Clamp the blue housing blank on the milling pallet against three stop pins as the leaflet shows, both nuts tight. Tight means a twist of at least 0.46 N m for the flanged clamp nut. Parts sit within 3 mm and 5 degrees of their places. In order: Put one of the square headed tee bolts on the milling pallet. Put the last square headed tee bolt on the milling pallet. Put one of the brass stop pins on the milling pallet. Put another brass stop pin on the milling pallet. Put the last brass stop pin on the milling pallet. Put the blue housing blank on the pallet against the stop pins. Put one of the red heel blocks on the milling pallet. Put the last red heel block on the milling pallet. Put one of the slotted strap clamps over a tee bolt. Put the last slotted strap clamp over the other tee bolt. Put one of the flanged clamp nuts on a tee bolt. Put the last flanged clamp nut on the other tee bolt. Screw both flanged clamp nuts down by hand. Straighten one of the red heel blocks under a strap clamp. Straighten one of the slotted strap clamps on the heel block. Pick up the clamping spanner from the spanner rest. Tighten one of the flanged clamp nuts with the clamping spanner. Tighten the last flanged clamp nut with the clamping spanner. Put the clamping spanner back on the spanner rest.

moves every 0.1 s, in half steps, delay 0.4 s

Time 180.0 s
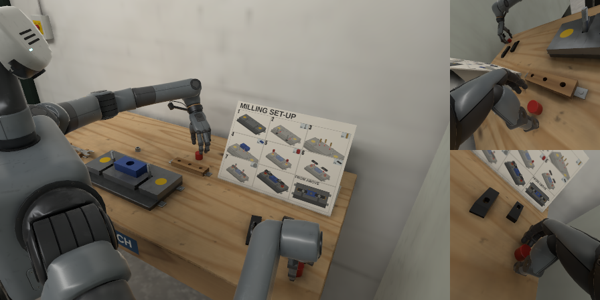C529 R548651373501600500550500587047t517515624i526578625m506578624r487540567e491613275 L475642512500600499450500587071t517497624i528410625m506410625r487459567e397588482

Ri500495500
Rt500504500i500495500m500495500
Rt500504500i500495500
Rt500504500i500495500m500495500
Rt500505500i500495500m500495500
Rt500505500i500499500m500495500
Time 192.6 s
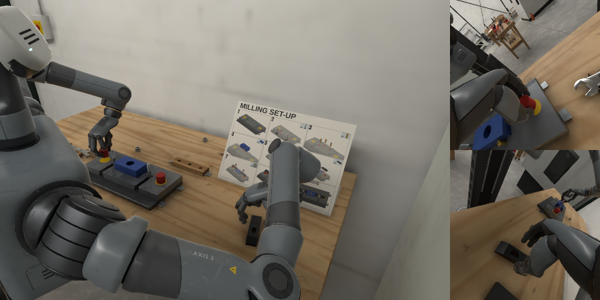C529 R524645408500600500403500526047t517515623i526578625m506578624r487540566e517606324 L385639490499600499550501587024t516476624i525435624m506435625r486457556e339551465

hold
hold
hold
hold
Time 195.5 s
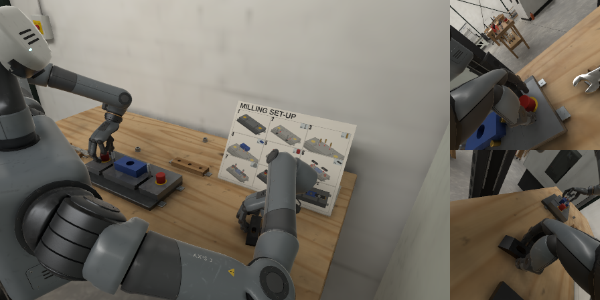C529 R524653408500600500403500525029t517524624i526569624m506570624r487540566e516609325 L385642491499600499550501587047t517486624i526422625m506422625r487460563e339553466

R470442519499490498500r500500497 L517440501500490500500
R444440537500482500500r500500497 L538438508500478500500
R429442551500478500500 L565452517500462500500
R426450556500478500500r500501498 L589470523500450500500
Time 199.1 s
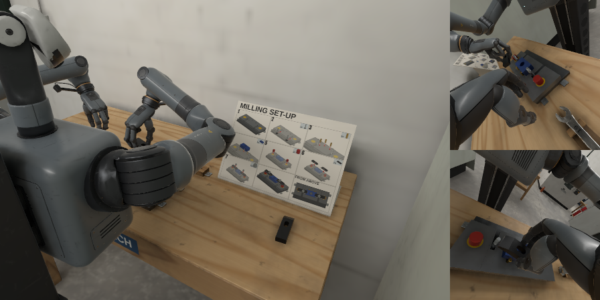C529 R422622480500600500430500428027t517525624i525568625m506569624r487542557e489589436 L366623514500600500419500559047t517485624i526422625m506422625r487460566e306574451

B506501535
L504498499 B504500524
R504498499t503519495r500501499 B502500513
R506498498 L506498500
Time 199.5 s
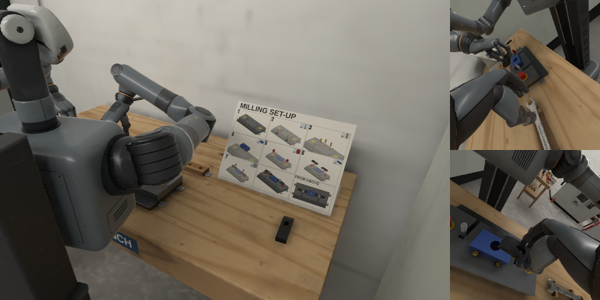C529 R401622485500600500445500417027t517525624i525568625m506569624r487542557e477589454 L340623508500600500410500543047t517485624i526422625m506422625r487460566e293574436

hold
R502496499
hold
L498500499
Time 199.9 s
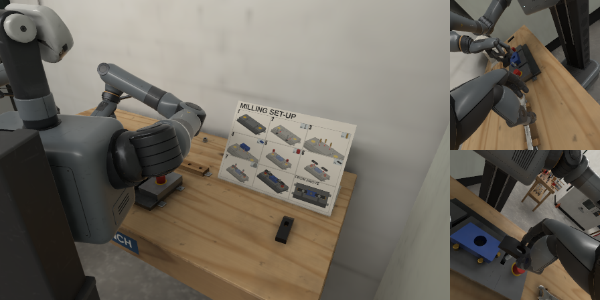C529 R394622486500600500450500413027t517525624i525568625m506568624r486543557e473589458 L331623505500600500407500537047t517485624i526422625m506422625r487460566e290574432

hold
hold
hold
R502508499
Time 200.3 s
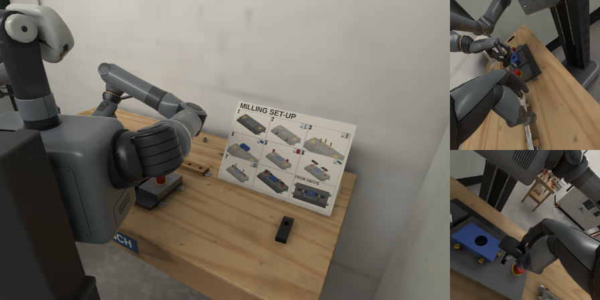C529 R395622486500600500450500413027t517525624i525568625m506568624r486543556e473589458 L332623505500600500407500537047t517485624i526422625m506422625r487460566e290574432

R502520499
R502524499
R502518499
R501510498
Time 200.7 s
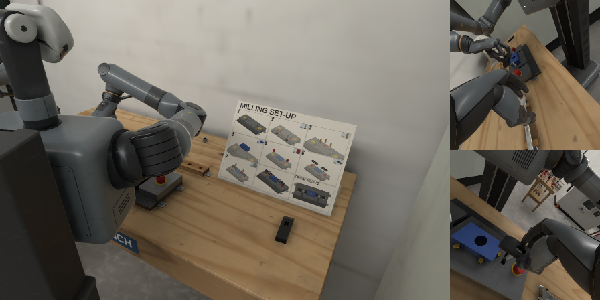C529 R395622486500600500450500413027t517525624i525568625m506568624r486543556e473590458 L332623505500600500407500537047t517485624i526422625m506422625r487460566e290574432

hold
hold
hold
R500508500
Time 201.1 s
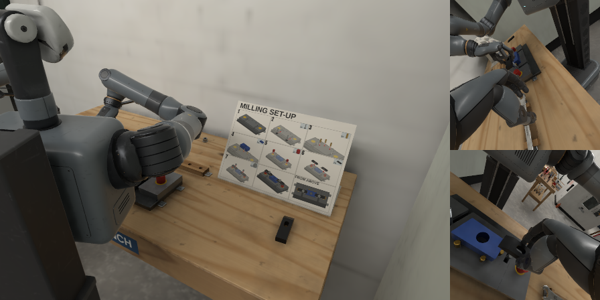C529 R395627486500600500450500413027t517525624i525568625m506568624r486543556e473592457 L332623505500600500407500537047t517485624i526422625m506422625r487460566e290574432

R500520500
R500526500
R500524500502498501500
R499524498
R501520498500498500500
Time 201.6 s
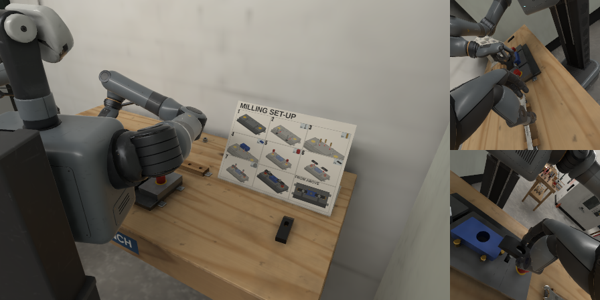C529 R395630486500600500450500413027t517525624i525568625m506568624r486543556e473593457 L332623505500600500407500537047t517485624i526422625m506422625r487460566e290574432

R501512498
hold
hold
R500502500t501510498i500495499m500496499
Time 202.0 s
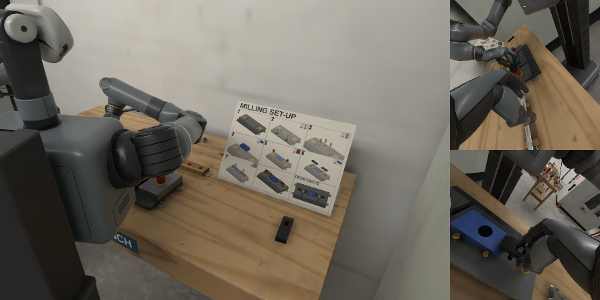C529 R395635486500600501451500413027t517525624i525568625m506568624r486543556e473596456 L332623505500600500407500537047t517485624i526422625m506422625r487460566e290574432

Rt501500500i500499500m500499500
Rt500499500i500501500m500501500
Rt500499500i500502500m500502500
Rt500499500i500503500m500503500
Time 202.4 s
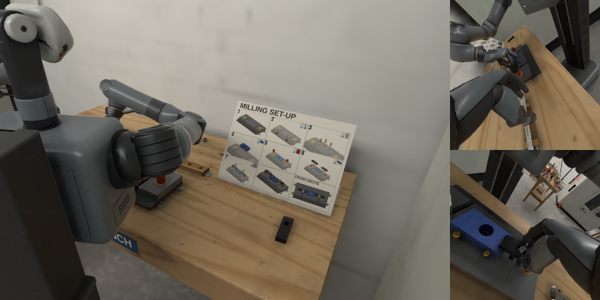C529 R395636486500600500451500413027t518525624i525568625m506568624r486543556e473596456 L332623505500600500407500537047t517485624i526422625m506422625r487460566e290574432

Rt500498500i500503500m500503500
Rt499492500i501508500m500508500r500499504
Rr500497506
Rr500498507
Rt500498500r500499505
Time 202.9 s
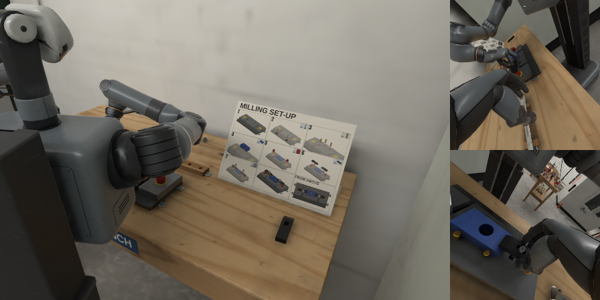C529 R395636486500600500451500413032t518522624i526571625m506571625r486543556e473596456 L332623505500600500407500537047t517485624i526422625m506422625r487460566e290574432

Rr500500504
Rr500500503
hold
Re495518495
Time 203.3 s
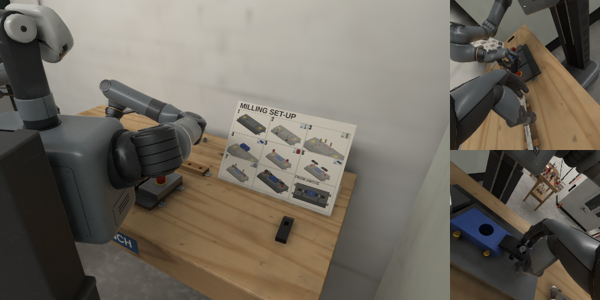C529 R395636486500600501451500413047t517515624i526578625m506578625r487540563e473596456 L332623505500600500407500537047t517485624i526422625m506422625r487460566e290574432

R500498500e488530493
R499486498
R499466498
R500440500e505458511
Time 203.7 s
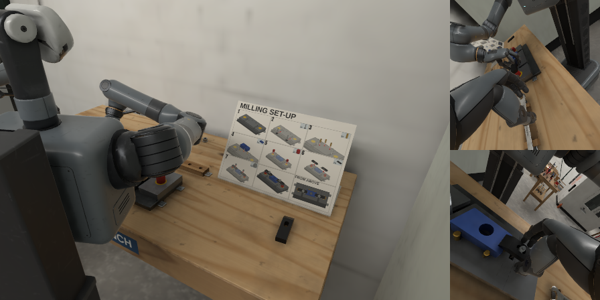C529 R395636486500600501451500413047t517515624i526578625m506578625r487540566e473598456 L332623505500600500407500537047t517485624i526422625m506422625r487460566e290574432

R500418500e508436514
R507404496500502500500
R516400491500504500500
R538414479500510500500
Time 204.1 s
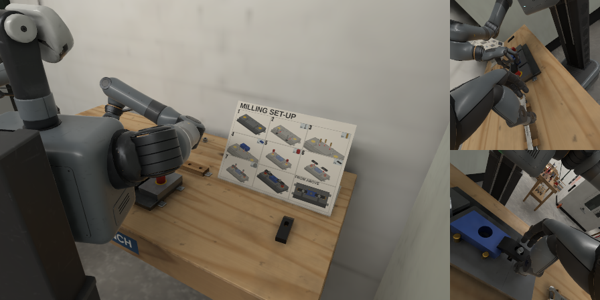C529 R395631486500600500451500413047t517515624i526578625m506578625r487540566e472596457 L332623505500600500407500537047t517485624i526422625m506422625r487460566e290574432

R567440466500518500500
R589468456498526501500
R597488452498528501500
R599498451498526501500
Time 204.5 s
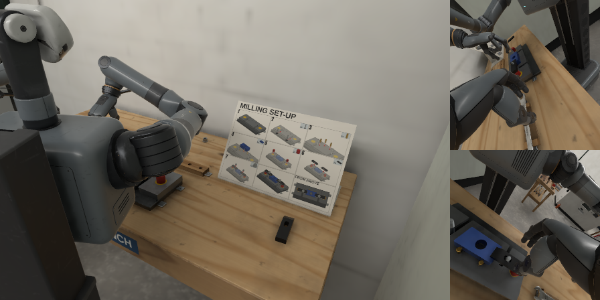C529 R397610485500600501449501414047t517515624i526578625m506578625r487540566e477586458 L332623505500600500407500537047t517485624i526422625m506422625r487460566e290574432

R597502452498526499500
R595502453498528499500
R597502452498528501500
R599502451498526501500
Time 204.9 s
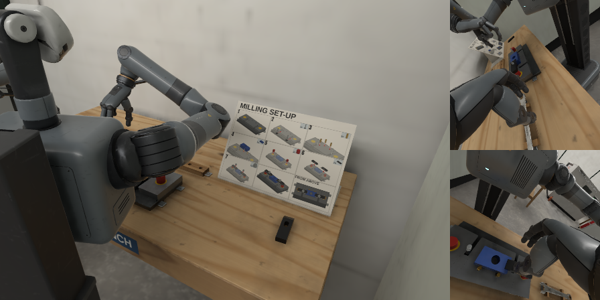C529 R416604475499600502434501425047t517515624i526578625m506578625r487540566e500590449 L332623505500600500407500537047t517485624i526422625m506422625r487460566e290574432

R599504451498526499500
R597502452498528499500
R597502452498528501500
R593502453498526501500
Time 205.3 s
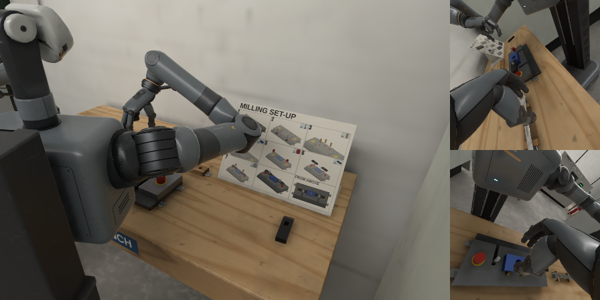C529 R437604465500600502420501440047t517515624i526578625m506578625r487540566e521591430 L332623505500600500407500537047t517485624i526422625m506422625r487460566e290574432

R589502454498524499500
R584502458499522498500e517498389
R586502457499524498500e503546406
R592502457498526501500e496556404
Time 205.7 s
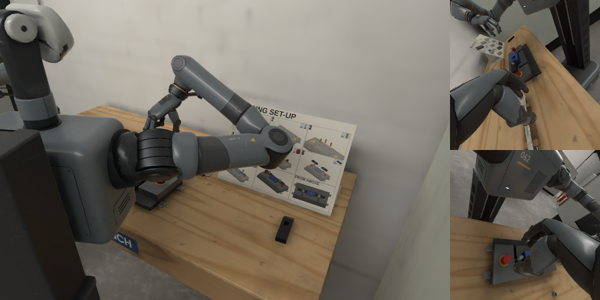C529 R458604455500600501410500457047t517515624i526578625m506578625r487540566e535586402 L332623505500600500407500537047t517485624i526422625m506422625r487460566e290574432

R597502454498526501500e487556410
R600502451498526499500e482544416
R600502451498528499500e481518410
R601500453498528499500e480494408
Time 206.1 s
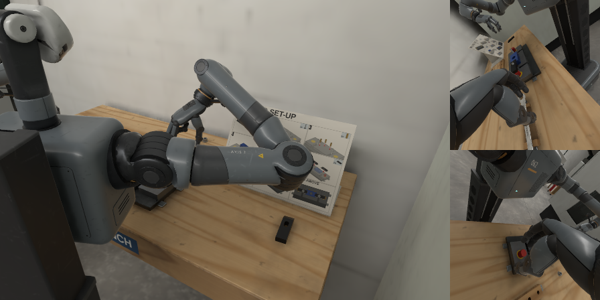C529 R477604445500600502403501474047t517515624i526578625m506578625r487540566e536591380 L332623504500600500407500537047t517485624i526422625m506422625r487460566e290574432

R599502453499528498500e478478415
R599502453499528498500e477470417
R600502451498528499500e476472430
R600500451498528501500e477476442
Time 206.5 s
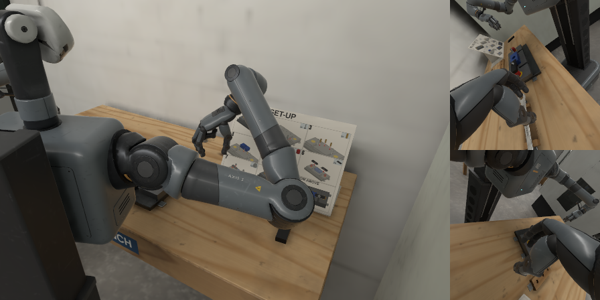C529 R498604435500600501400500494047t517515624i526578625m506578625r487540566e532597360 L332623504500600500407500537047t517485624i526422625m506422625r487460566e290574432

R601502453500528500500e480486458
R599506453499526498500e481504468
R597518454499526498500e483510476
R589538456499526498500e484514480
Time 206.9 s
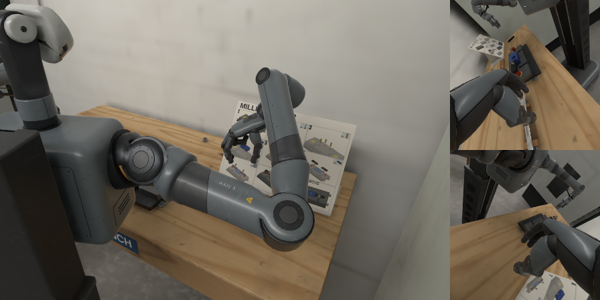C529 R519605425500600501401500515047t517515624i526578625m506578625r487540566e527591345 L332623504500600500407500537047t517485624i526422625m506422625r487460566e290574432

R565566467498518499500e481522478
R544584479499512498500e483524484
R522578490e486520487
R507558496500502500500
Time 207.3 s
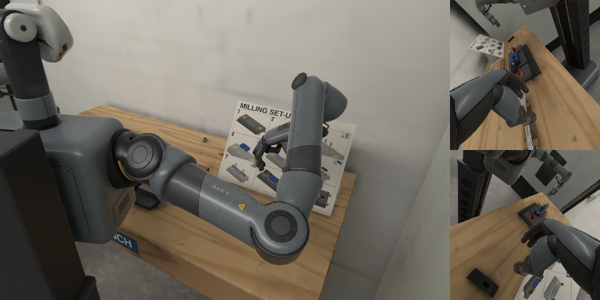C529 R540607415500600501406499534047t517515624i526578625m506578625r487540566e523593339 L332623504500600500407500537047t517485624i526422625m506422625r487460566e290574432

R499528498
hold
R500500500
hold
